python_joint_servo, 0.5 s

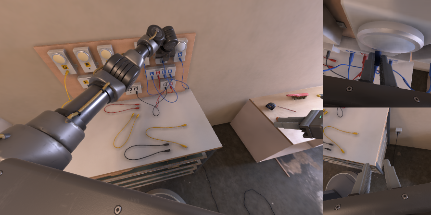R joints 76 82 -72 119 -55 8 82, 483 -391 334, 44 48 -75, 74 -67 1, 25. L joints 80 -3 -32 28 -38 -75 80, 826 162 350, 51 24 -82, 42 -91 0, 11. Torso joints 873. Base. Head 12 50. Camera 121 15 744, 63 14 -76, 21 -98 0
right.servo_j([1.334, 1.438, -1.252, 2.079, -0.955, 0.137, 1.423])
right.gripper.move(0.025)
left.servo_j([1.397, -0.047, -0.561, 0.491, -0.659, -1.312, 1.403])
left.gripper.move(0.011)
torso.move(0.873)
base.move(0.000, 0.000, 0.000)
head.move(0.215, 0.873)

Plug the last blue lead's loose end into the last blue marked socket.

right.servo_j([1.334, 1.437, -1.253, 2.077, -0.955, 0.137, 1.422])
left.servo_j([1.409, -0.056, -0.568, 0.451, -0.629, -1.289, 1.374])
left.gripper.move(0.000)
base.move(0.000, 0.000, 0.001)
